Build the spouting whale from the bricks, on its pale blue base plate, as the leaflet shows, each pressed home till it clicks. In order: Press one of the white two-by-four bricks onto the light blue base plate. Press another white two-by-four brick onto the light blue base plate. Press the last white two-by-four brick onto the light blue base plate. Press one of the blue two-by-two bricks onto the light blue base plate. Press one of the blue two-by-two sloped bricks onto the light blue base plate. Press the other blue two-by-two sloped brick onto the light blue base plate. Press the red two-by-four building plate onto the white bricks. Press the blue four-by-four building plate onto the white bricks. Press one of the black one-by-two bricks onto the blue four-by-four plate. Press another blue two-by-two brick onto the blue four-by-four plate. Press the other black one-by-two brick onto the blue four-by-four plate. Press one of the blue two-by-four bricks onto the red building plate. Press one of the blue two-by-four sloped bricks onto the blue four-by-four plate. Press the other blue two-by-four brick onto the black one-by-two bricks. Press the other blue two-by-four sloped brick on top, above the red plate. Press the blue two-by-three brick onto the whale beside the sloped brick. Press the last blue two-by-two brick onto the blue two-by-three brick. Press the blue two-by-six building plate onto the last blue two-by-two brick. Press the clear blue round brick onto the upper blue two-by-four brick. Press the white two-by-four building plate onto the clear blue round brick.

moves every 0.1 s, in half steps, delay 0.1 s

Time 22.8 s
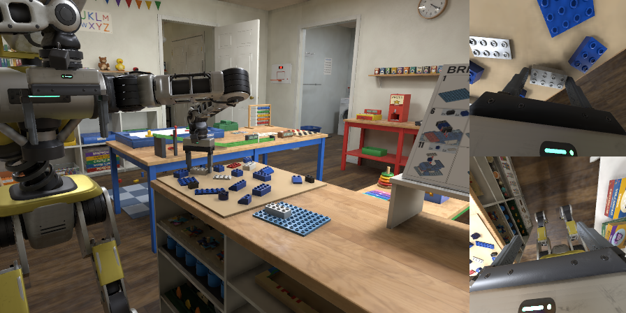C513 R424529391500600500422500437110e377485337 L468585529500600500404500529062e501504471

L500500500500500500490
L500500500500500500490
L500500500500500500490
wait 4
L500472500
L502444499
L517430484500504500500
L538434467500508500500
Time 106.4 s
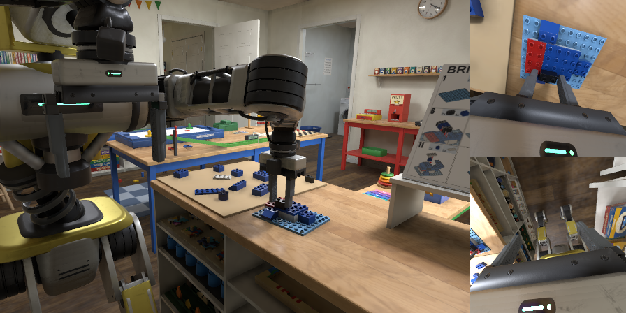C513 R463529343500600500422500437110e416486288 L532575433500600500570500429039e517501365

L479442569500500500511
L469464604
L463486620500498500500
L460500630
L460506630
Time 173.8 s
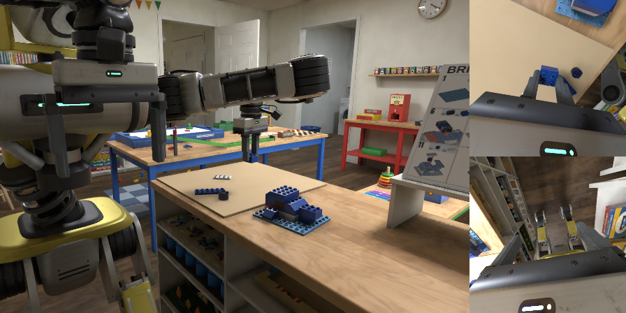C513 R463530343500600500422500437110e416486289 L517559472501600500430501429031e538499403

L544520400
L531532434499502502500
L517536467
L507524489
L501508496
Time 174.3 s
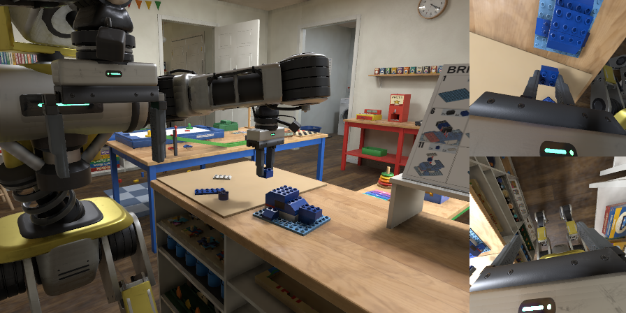C513 R463530343500600500423500437110e416486289 L524566457500600500429500430031e532501386

hold
L500500500
B501500500
B508500500
B521500500
B536500500
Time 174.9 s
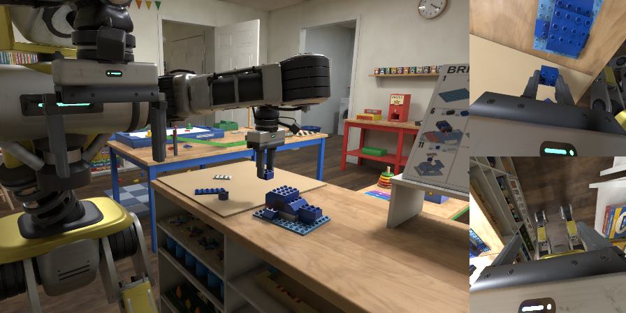C513 R464529341500600500423500437110e419486286 L525566455500600500429500430031e535501383

B549500500
B556500500
B559500500
B557500500
B550500500
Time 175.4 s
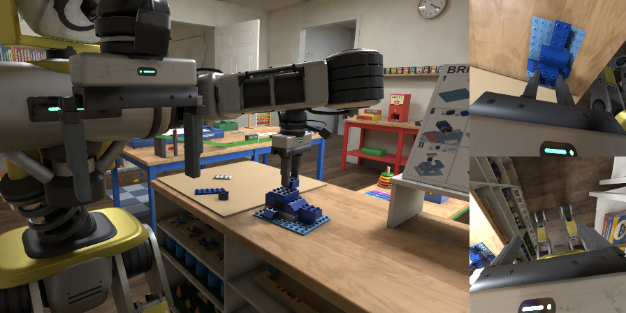C513 R482530320500600500422500437110e437486263 L542566434500600500429500430031e553501360

B539500500
B525500500
B510500500
hold
hold
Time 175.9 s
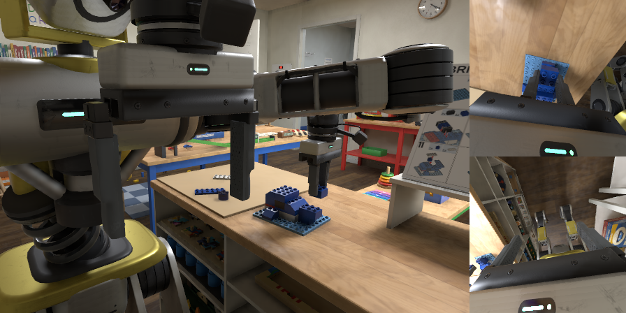C513 R491530308500600500422500437110e444486254 L552566422500600500429500430031e560501351

L493502511 B501500500
L489504516
L492508512
L496510505
L498516501
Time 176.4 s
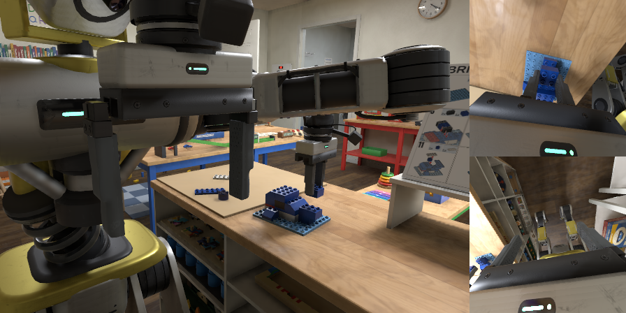C513 R491530308500600500423500437110e444486254 L550568424500600500429500430031e562502354

L500522500
L500526500
L500524500
L500518500
L500512500
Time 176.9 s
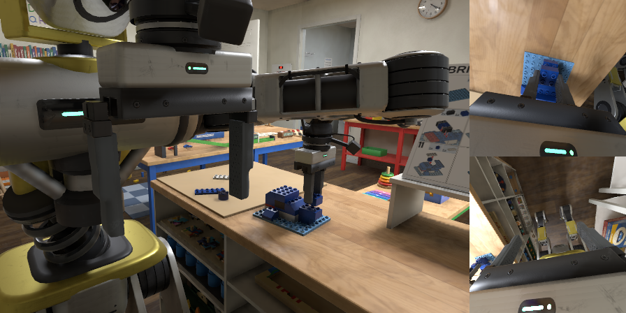C513 R491530308500600500422500437110e444486254 L550573424500600500429500430031e563504355

L499508498
L499506496
L497504495
L497502497
L499502502
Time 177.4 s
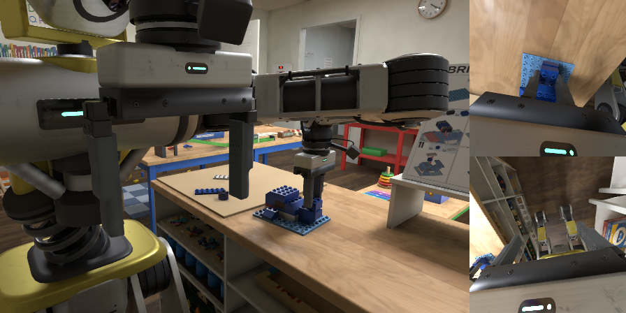C513 R491530308500600500422500437110e444486254 L550575424500600500429500430031e562504354

L503502503
L502502501
L501502496
L499506498
L498512501
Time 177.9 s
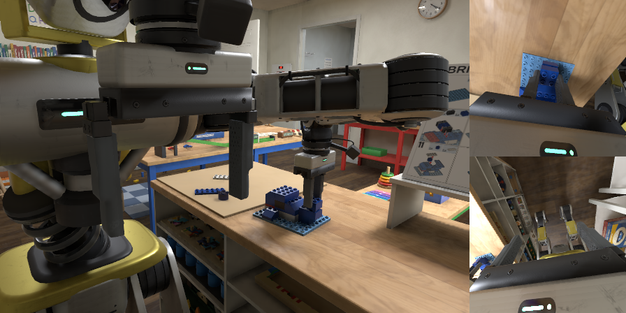C513 R491530308500600500423500437110e445486254 L550575424500600500429500430031e562504354

L499520502
L499526502
L499522502
L499524502
hold
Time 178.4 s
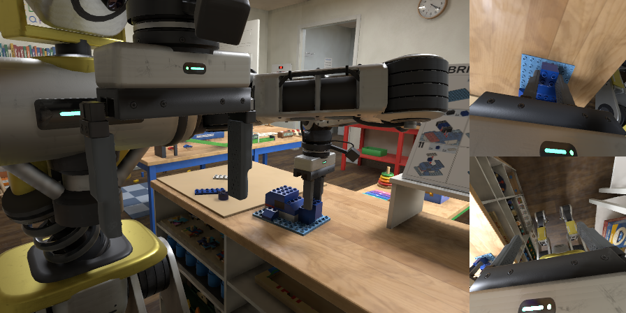C513 R491530308500600500422501437110e444486254 L550576424500600500429500430031e563505355

hold
L499512502
L499502502
L499500502
L498500501500500500510
L498500499500500500509
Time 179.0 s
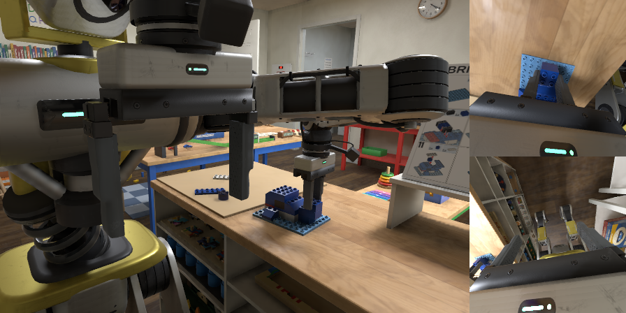C513 R491530308500600500423500437110e444486254 L550576424500600500429500430031e563504355

L500500500
hold
L500494500
L500470500
L497444503
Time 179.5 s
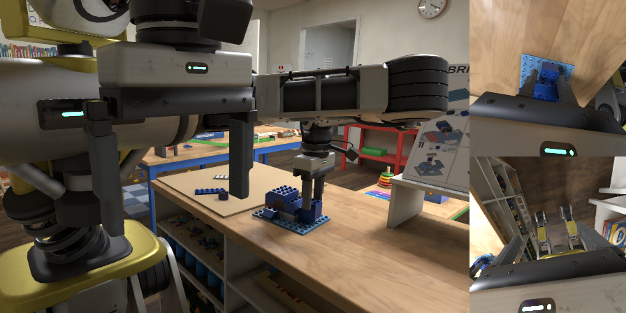C513 R491529308500600500422500437110e444486254 L550575424500600500429500430040e562503355

L485432523500492500500
L470438548499484502511
L453460580499474502500
L436484603500468500500
L425504608500462500500
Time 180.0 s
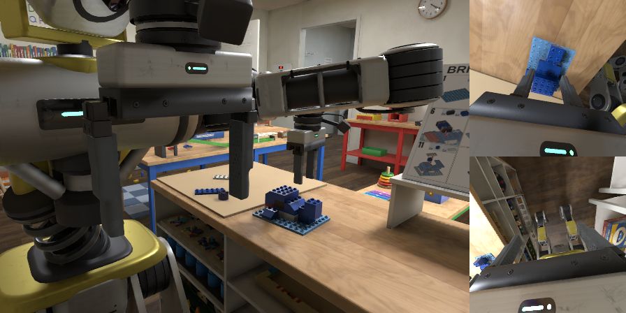C513 R491530308500600500422500437110e444486254 L542561437500600500440500420051e567500373

L417512604500460500500
L409514595502458501500
L399516586502456501500
L391516578502456501500
L386516568502458501500
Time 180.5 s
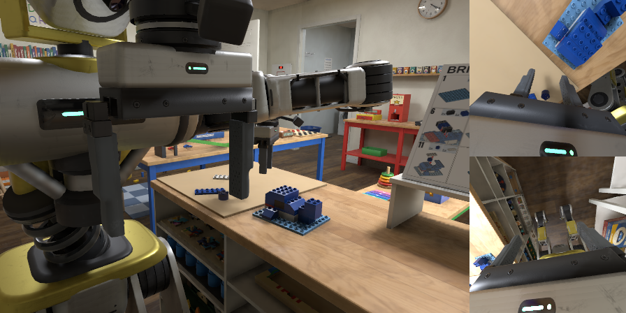C513 R491530308500600500423500437110e444486254 L518564462500600499474499403051e564504411

L379518554502460501500
L379524541502462501500
L387536533500466500500
L405548528500472500500
L441552517502482501500
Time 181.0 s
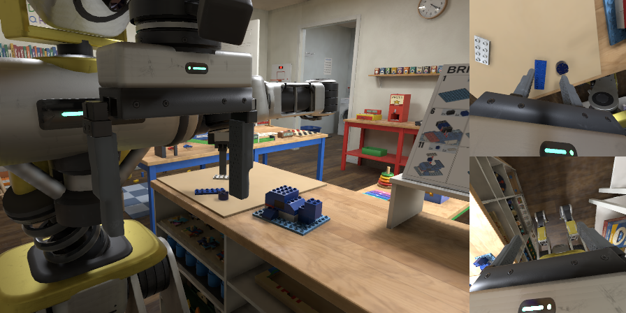C513 R491530308500600500422500437110e444486254 L487571475500600499508499400051e546513438

L473546507502490501500
L495528503
L499510502
hold
hold
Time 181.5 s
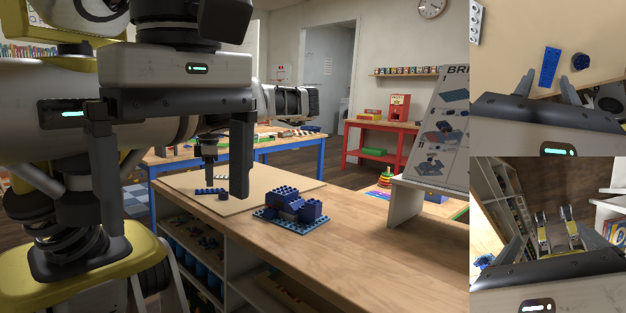C513 R491530308500600500422500437110e444486254 L482579476500600500515500401051e543514440

L504516499
L504534499
L504536499
L500526500
L500514500
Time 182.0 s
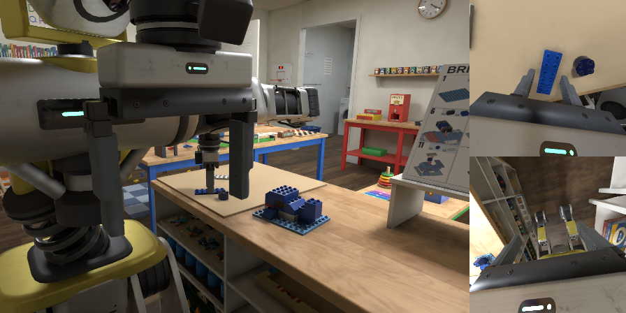C513 R491530308500600500423500437110e444486254 L482585476500600500515500401051e543515440

hold
hold
L500500500500500500460
L500500500500500500460
L500500500500500500460
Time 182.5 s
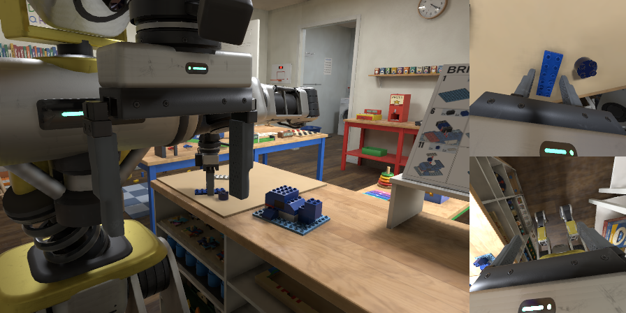C513 R491530308500600500422500437110e444486254 L482586476500600500515500401031e543515440

L500500500500500500490
L500500500500500500490
L500500500500500500490
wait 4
L501470498
L505440497500498500500
L529424493500494500500
L558424485500488500500
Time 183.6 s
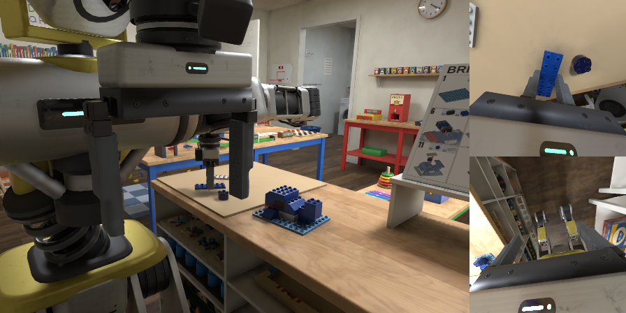C513 R491530308500600500422500437110e445486254 L483578476500600500516500401031e546513438

L590440475500482500500
L613460467500478500500
L622474457500474500500
L620480448498472499500
L615484436498472499500e545478382
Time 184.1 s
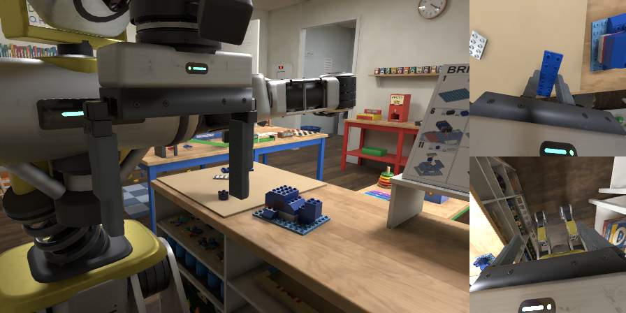C513 R491530308500600500422500437110e445486254 L510565467500600501535501406031e563504413

L609484426498472499500
L602484416500472500500
L594486408500472500500
L582488398498474499500
L571494391498474499500
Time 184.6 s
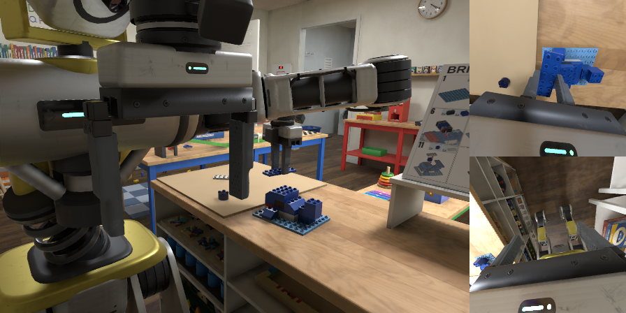C513 R491530308500600500422500437110e444486254 L538561445499600501557501418031e568500376

L562510397500478500500
L554528409500482500500
L534540443498488499500
L515542475499494498500
L503526497
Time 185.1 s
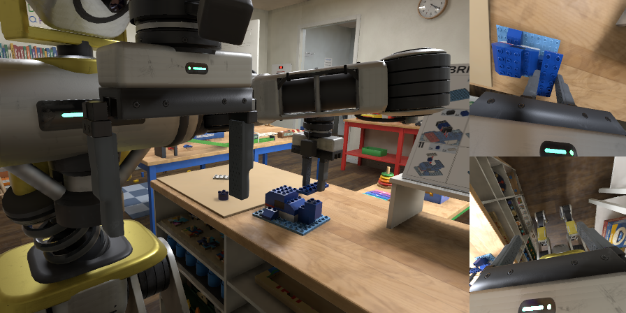C513 R491530308500600500422500437110e444486254 L551567423499600500570501428031e561503352

L500508500
hold
hold
L501506504
L500512506
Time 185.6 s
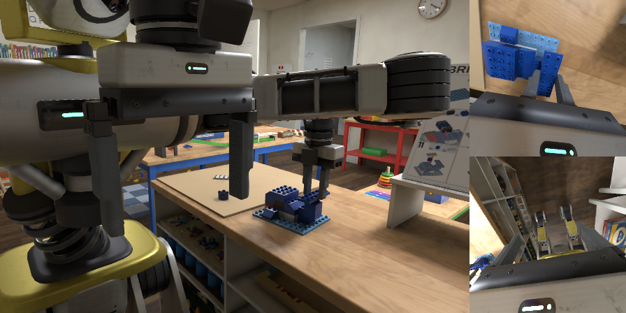C513 R491530308500600500423500437110e444486254 L551570423500600500570500428031e562504353

L499512502
L499508498
L497504497
L497500497
L499500502
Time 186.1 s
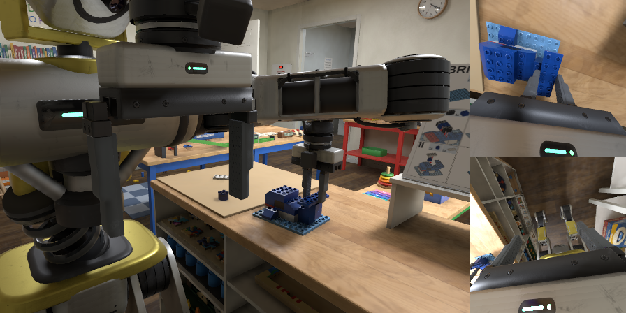C513 R491530308500600500422500437110e444486254 L550571423500600500570500428031e562504353

L505500505
L504500501
L500502494
L499506496
L498512501
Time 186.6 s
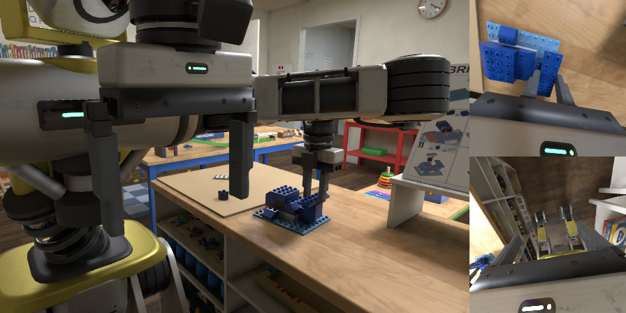C513 R491530308500600500422500437110e444486254 L551572423500600501570500428031e562504353

L499518504
L499524502
L499522502
L499524502499500502500
L499524502
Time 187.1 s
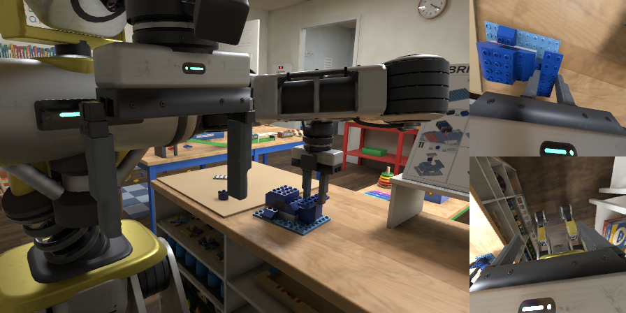C513 R491530308500600500422500437110e444486254 L551573423501600500570500428031e562505353

hold
hold
L499512502
L499502502
L499500502
L498500501499500502510
